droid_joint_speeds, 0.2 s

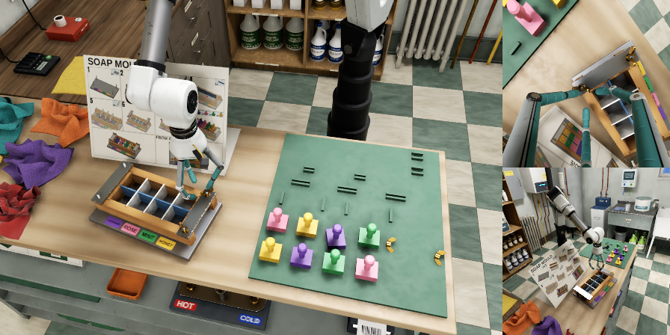R joints 42 132 -99 90 -48 48 -109, 39 -743 85, 0 0 -100, -67 -74 0, 40, tips 0 -22 198, 25 14 200, -25 14 200. Torso joints 397. Base. Camera 622 -1063 914, -49 42 -76, 70 71 -6

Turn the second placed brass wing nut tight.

[0.00, -0.19, 0.07, -0.34, 0.07, 0.15, -0.07, 0.75, 0.000, -0.014, 0.001, 0.000, 0.000, 0.000, 0.000, 0.000, 0.000, 0.000, 0.000, 0.000, 0.00]
